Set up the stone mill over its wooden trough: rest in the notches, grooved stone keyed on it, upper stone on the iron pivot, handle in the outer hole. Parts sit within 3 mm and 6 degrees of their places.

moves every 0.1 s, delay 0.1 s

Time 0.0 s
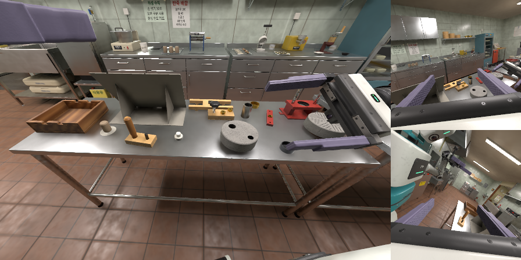C541 R541538305400508496493459591128e617589259 L458505302552507585585495448128e371553236 E487541

hold
B504500498
B515500491
B530500483
B544499476
B553498471
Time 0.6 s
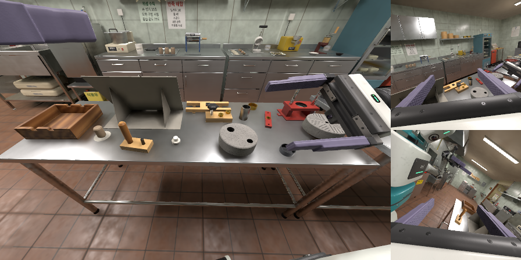C541 R541538305400508496493459591128e617589258 L458505302552507585585495448128e371553232 E487541

B558498468
R501500500 L501500501 B558499468
B553499470
B545499475
B534499481
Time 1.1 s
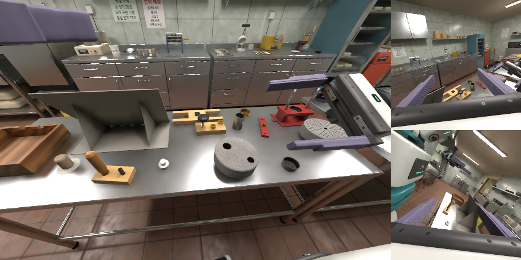C541 R542538305400508496493459591128e617589259 L458505302552507585585495448128e371553236 E487541

R499500499 L499499498 B519499489
B506500494
L500499497 B499500488
B498500474
R501500501 L502501501 B500500459
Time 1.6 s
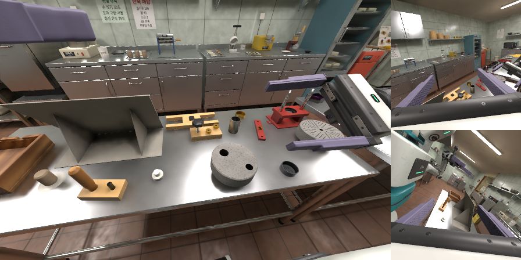C541 R541538305400508496493459591128e617589259 L458505302552507585585495448128e371553236 E487541

R502500500 B501500447
B501500437
B500500432
B500500431
B500500433
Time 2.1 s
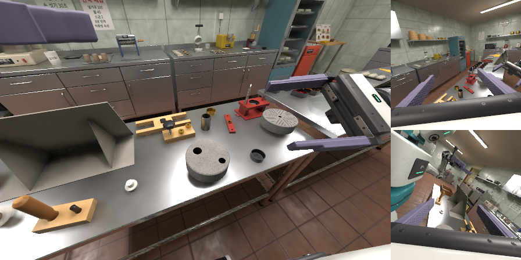C541 R542538305400508496493459591128e617589259 L458505302552507585585495448128e371553236 E487541

B500500439
B500500448
B500500460
B500500475
R499500500 B500500490
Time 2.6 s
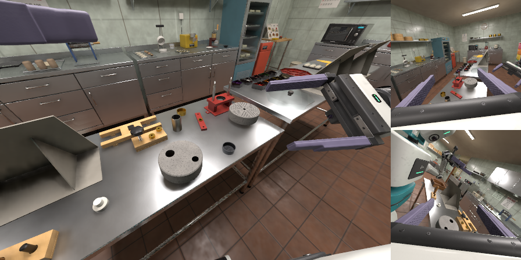C541 R542538305400508496493459591128e617589259 L458505302552507585585495448128e371553236 E487541

L499500500
R499500501
L499500500
R500500500
hold
hold
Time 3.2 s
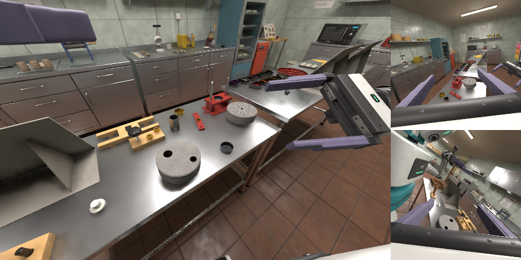C541 R541538305400508496493459591128e617589259 L458505302552507585585495448128e371554236 E487541

hold
L491514517494495500492
L482529534489491501500
L480534540487489501500
L479534540487488500500
L479534540487487500500
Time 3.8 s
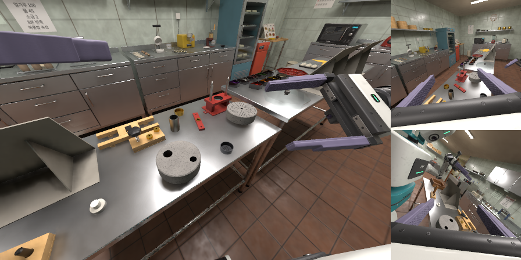C541 R541538305400508496493459591128e617589259 L452515314543519588590489459128e372554238 E487541

L480535540487487501500
L481534539487487501500
L481534538488486501500
L481535537488486501500
L482535536488486501500
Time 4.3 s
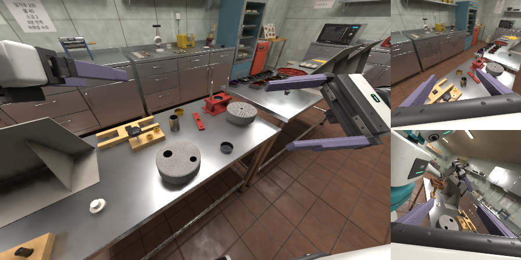C541 R541538305400508496493459591128e617589259 L440536338518543588598483488120e379555251 E487541

L482535534488486501500
L483535533489486502500
L483536532489486502500
L484537530488486502500
L484537528488486501500
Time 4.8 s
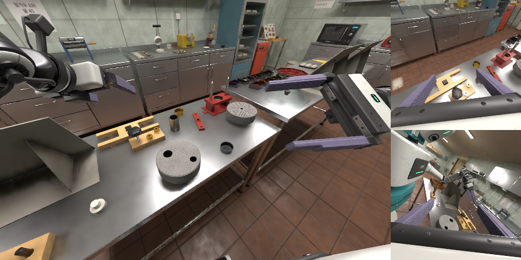C541 R541538305400508496493459591128e617589259 L430556356495563578597486518120e389556263 E487541

L485538526488486501500
L485540523488486501500
L486541521488487501500
L486541517489488500500
L488540513489489499500
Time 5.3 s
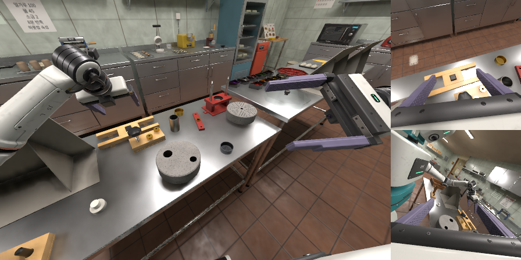C541 R541538305400508496493459591128e617589259 L422575368478578559591494542120e399555272 E487541

L490537509490491498500
L492531506492492498500
L495518503496495499500
L499505501499499500500
hold
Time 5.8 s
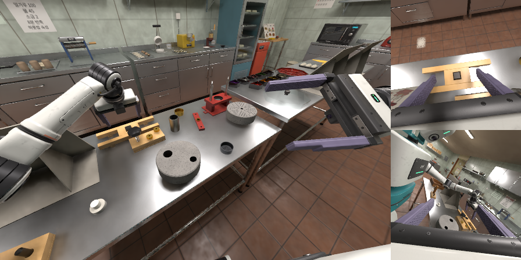C541 R541538305400508496493459591128e617589259 L417593372472587541582500557120e408556278 E487541

hold
L499511502
L498522505
L497526505
L498522505
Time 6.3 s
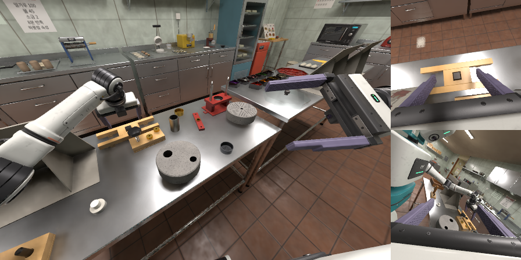C541 R541538305400508496493459591128e617589259 L417598373472587541583500556120e409557278 E487541

L499520504
L499518503
L498516503
L498513503
L499508502
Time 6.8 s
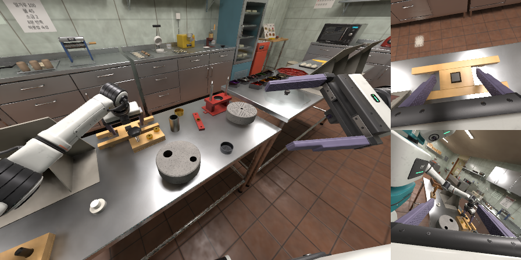C541 R541538305400508496493459591128e617589259 L415609376472587541583500556120e411562278 E487541

hold
hold
L500500500500500500460
L499500500500500500460
L500500500500500499460
hold
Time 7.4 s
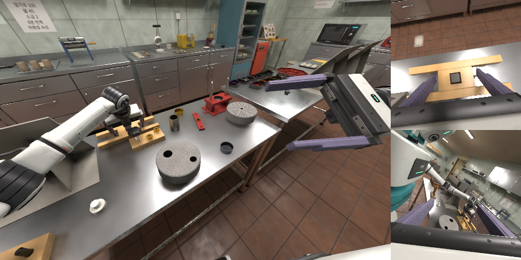C541 R541538305400508496493459591128e617589259 L415611376472587541583500556120e411562277 E487541

L500500500500500500500
L499500500500500501460
L500498500500500500490
L500491500500500500490
L500483500500500501490
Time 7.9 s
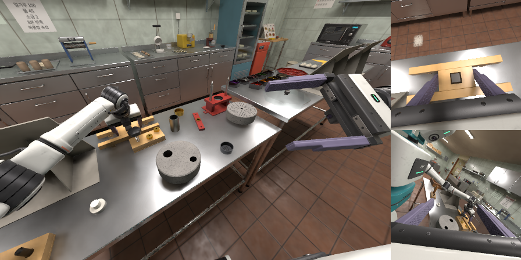C541 R541538305400508496493459591128e617589259 L415610376473587541583500556100e410562277 E487541

L500476500
L501473500
L500468500
L500468500
L501479500
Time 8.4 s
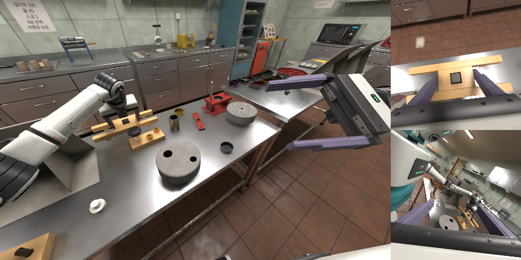C541 R541538305400508496493459591128e617589259 L415596376472587541583500556100e410554279 E487541

hold
hold
hold
hold
R500498500 L500497500
R500492500e500492500 L500491500e500495500
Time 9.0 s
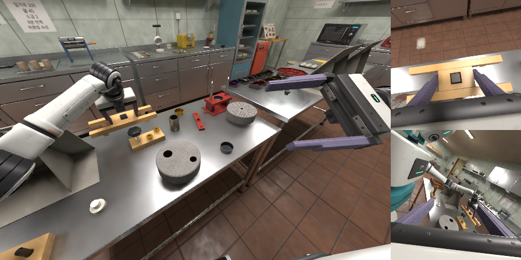C541 R541538305400508496493459591128e617589259 L415593376472587541583500556100e410553279 E487541

R500485500e500484499 L500483500e500486499
R500479499e500479500 L500477499e499479500
R500474499e501477503 L500474499500500500500e499477500
R500476500e501478502 L500476500e500478500
R500479500e500479500 L500478500e500479500
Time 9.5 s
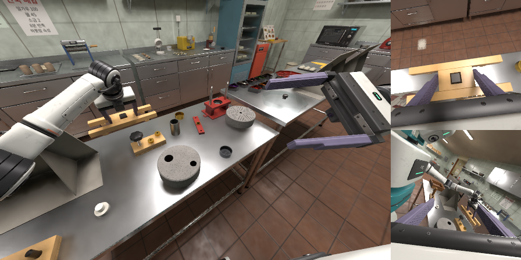C541 R541536305400508496493459591128e618587260 L415591376472587541583500556100e411552280 E487541

R500480500e500480499 L501479500e500480500
R500480500e500480499 L501479500e500480500
R501480500e500480500 L500479500e500480500
R501482500e499481499 L500480500e499481500
R500486500e498484497 L500485500e499483499
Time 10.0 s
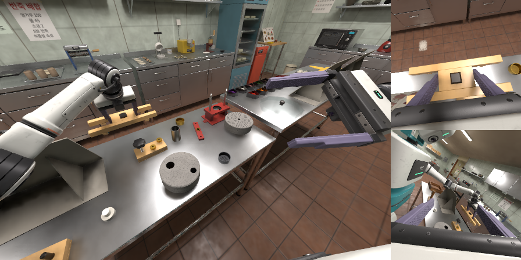C541 R541537305400508496493459591128e618587260 L415591376472587541583500556100e411552280 E487541

Re498492497 L500493499
hold
hold
hold
hold
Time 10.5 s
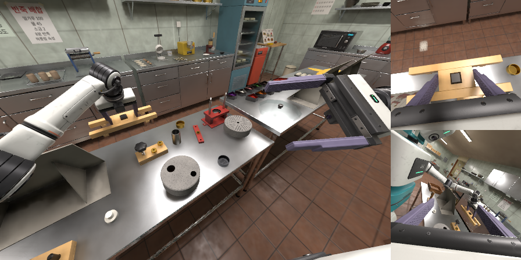C541 R541539305400508496493459591128e617589259 L415593376472587541583500556100e410554279 E487541

E501500
E514501
E540503
E574505
E605507
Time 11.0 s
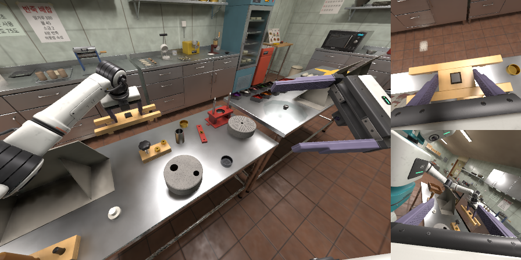C541 R546538303400508502498459591128e619589252 L424593381474587543586500551100e414554284 E491541

E628508
E640509
E639509
E624508
E598506
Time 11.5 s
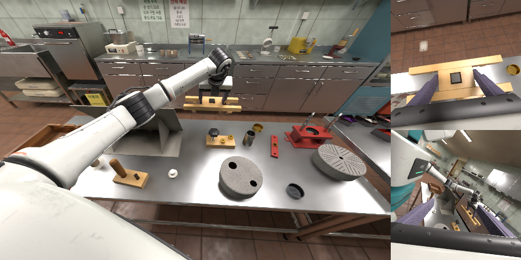C544 R584537254427508568560459569128e604588167 L546592393510587549598500480100e474553329 E533544

E563504
hold
hold
hold
hold
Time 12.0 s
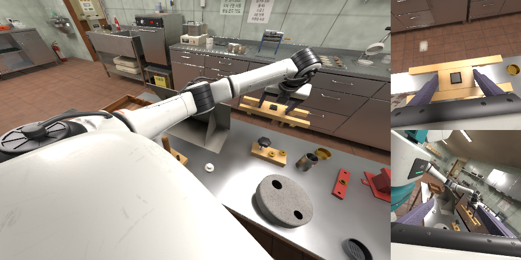C545 R588537230449508586577459549128e582588141 L590591374523587544589500454100e503552333 E549545

hold
hold
L484490515501499501500
L467482529502497503500
L458480534502497503500
L459481532502497503500
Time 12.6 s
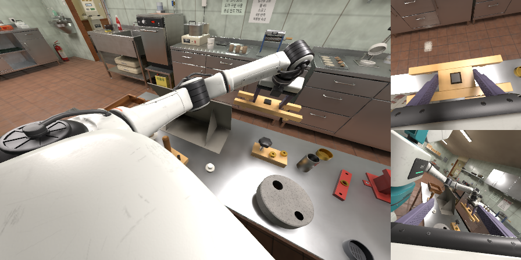C545 R588537230450508586577459549128e582588141 L581587382520586546590503456100e499551336 E549545

L458482531502496503500
L456483529501495503500
L455485528501494503500
L454485528501494503500
L454486526501495503500
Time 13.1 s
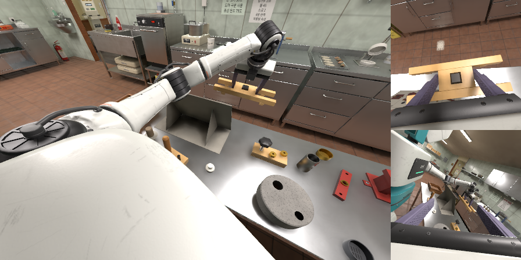C545 R588537230450508586577459549128e582588141 L554577400510586550593510464100e481547345 E549545

L452488524501494502500
L451490523500493502500
L451491523500493502500
L451491522500493501500
L449492519500493501500
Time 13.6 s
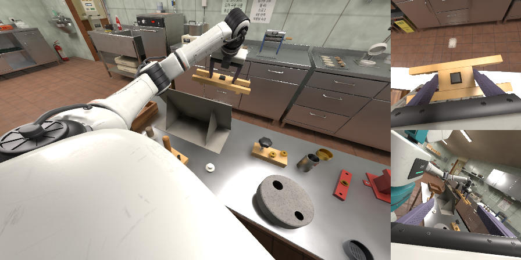C545 R588537230450508586577459549128e582588141 L527572413501586551596513476100e465545348 E549545

L448494518500492501500
L448495518500492501500
L449496517500492501500
L448497515500491501500
L447499514500491501500
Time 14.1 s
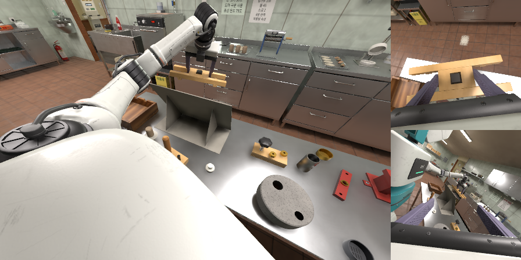C545 R588537230450508586577459549128e582588141 L501570422493586550598514489100e451544349 E549545

L447500513500491500500
L447501512500490500500
L447502511500489500500
L447504509500489500500
L446505508500489499500
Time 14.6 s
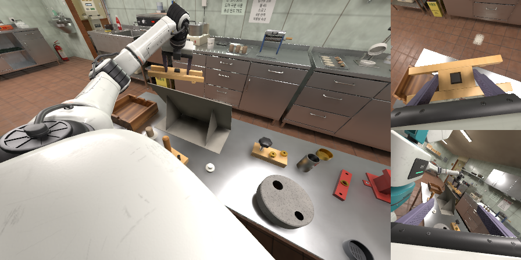C545 R588537230450508586577459549128e582588141 L469572429483586548599514510100e434543345 E549545

L446506508500488499500
L447508506500488499500
L448510505501488499500
L447512504501487499500
L447514502500486499500
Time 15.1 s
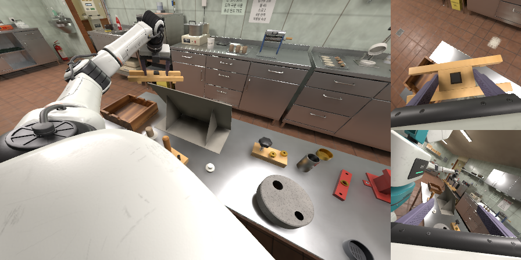C545 R588537230450508586577459549128e582588141 L439577432475587543594511533100e422542340 E549545

L448516501501485498500
L449519499501484498500
L451521497501484498500
L454524496502483498500
L456526494502482499500
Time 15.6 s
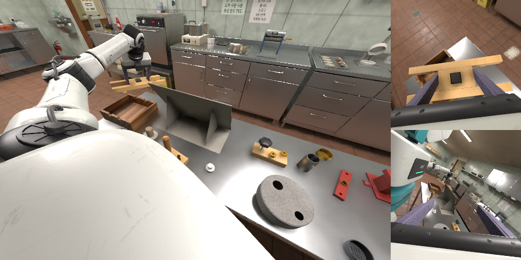C545 R588537230450508586577459549128e582588141 L414587432468587537582507557100e415541336 E549545

L461529492502482499500
L467531491502482498500
L473529490502483499500
L480528490502485499500
L487528489502486499500
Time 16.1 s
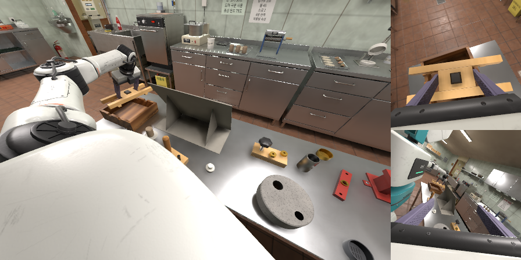C545 R588537230450508586577459549128e582588141 L395606427459587527556501583100e412541334 E549545

L491526489501487499500
L495516493500492500500
hold
hold
hold
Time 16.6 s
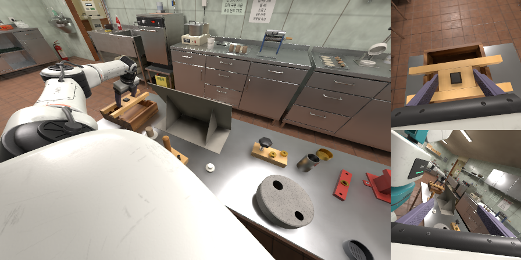C545 R588537230450508586577459549128e582588141 L392614424456587522545500589100e413543335 E549545

hold
hold
L500504500
L500509500
L500512499
L500511499
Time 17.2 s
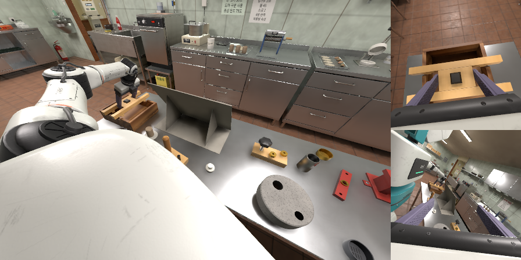C545 R588537230450508586577459549128e582588141 L392617424456587522545500589100e413544335 E549545

L500511500
L500511500
L501507499
hold
hold
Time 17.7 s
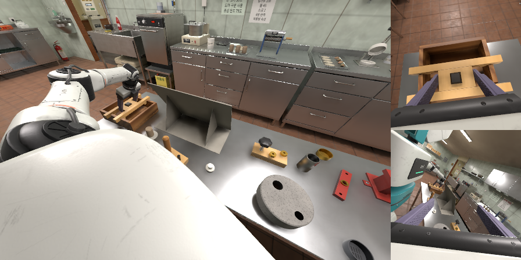C545 R588537230450508586577459549128e582588141 L392621424456587523545500589100e414545336 E549545

hold
E492500
E469500
E437500
E404500
E380500
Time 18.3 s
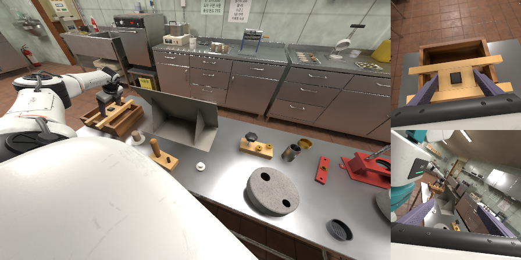C545 R586537244436508577568459561128e596588155 L362621404453587515530500595100e398545320 E540545

E371500
E379500
E403500
E438500
hold
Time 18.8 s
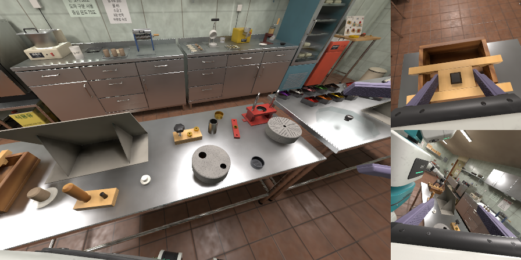C545 R560537293403508522517459589128e621588228 L284621283453587483466500594100e364545239 E502545

hold
hold
hold
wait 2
L500501500500500500528
hold
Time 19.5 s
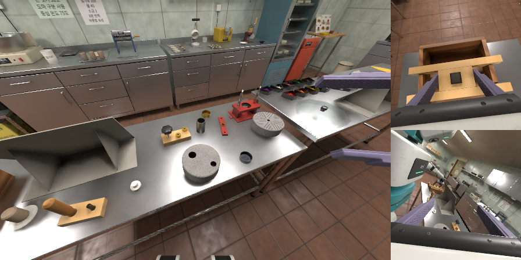C545 R557537295402508518513459590128e621588233 L282621274454587482462500592100e364545233 E500545

hold
hold
L500499500
R500508505499499497500 L502488501
R500518511498499494500 L506473502
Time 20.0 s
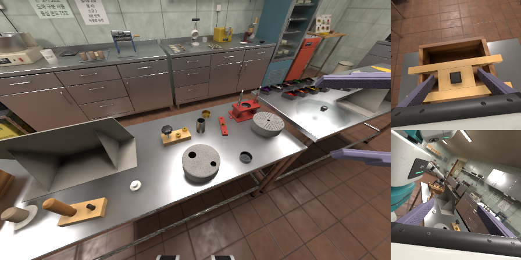C545 R557537296402508518513459590128e621588233 L283621274454587481462500593128e364545233 E500545

R501524515497499493500 L515467497500505497500
R502524515497499493500 L525470492501512494500
R501524515497499493500 L530474489501516493500
R501524515497499492500 L534477490501517492500
R501524516497499492500 L536479493500518492500
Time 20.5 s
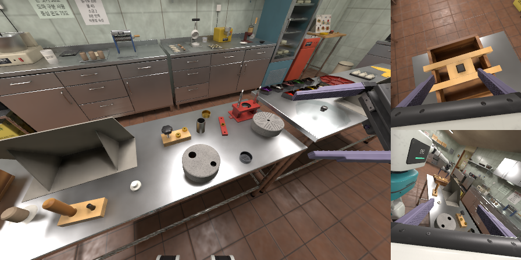C545 R557550304404522514505463593128e623584236 L294605272458590491480501598128e363531219 E500545

R501524515496499492500 L537480495500518493500
R501524515497499492500 L539481498500517493500e510483471
R501523515497499493500 L540481501501518494500e510488473
R501515510498499495500 L541483503501518495500
L542484505500518495500
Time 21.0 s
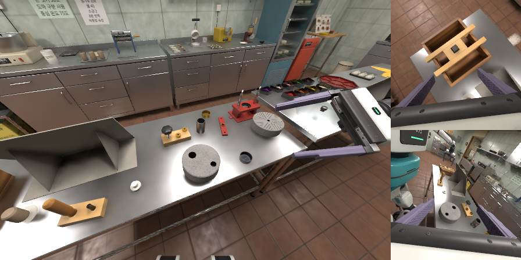C545 R558563312407536509497468595128e626578242 L318594271467594506517500599128e370517199 E500545

L543485507500518495500
R500500500 L543486509501519496500
L544487512501519497500
L545488514502518497500e504502490
L546489515502518497500e502504493
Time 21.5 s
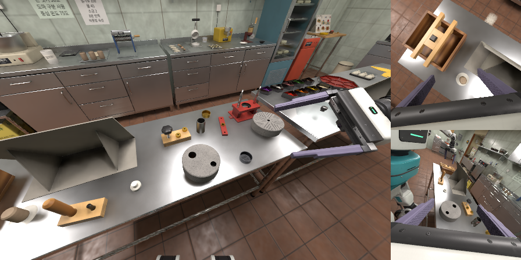C545 R558563312408537509497468595128e626578242 L341586276476596517550497587128e374515192 E500545

L547489515502518497500e501503496
L547490517502518498500e498505501
L547490518502519498500
L549491519502519498500
L549491520503518498500
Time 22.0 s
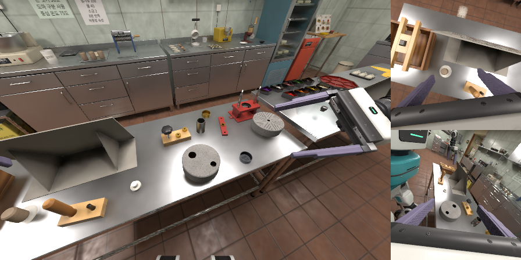C545 R558563312408537509497468595128e626578242 L368580286487595527577493564128e373517192 E500545

L549492521503518498500
L549492521503518499500
L550493521503518499500
L551492521503518498500e486519532
L551492521504518498500
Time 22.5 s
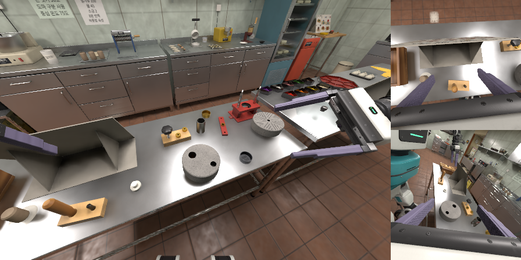C545 R558563312408537509497468595128e626578242 L395576297499594535593488534128e367524205 E500545

L550492522504518499500
R500500500 L551492521504518500500
L551492521504518499500
L551492520504518499500
L551491520505518499500
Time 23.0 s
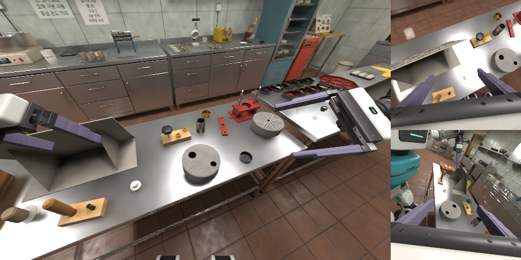C545 R558563312408537509497468595128e626578242 L420572308511591539599487503128e363537229 E500545

L552490519505518500500e519523562
L552489518505518500500
L552488516505518500500
L551488515505517500500
L551487514506517500500
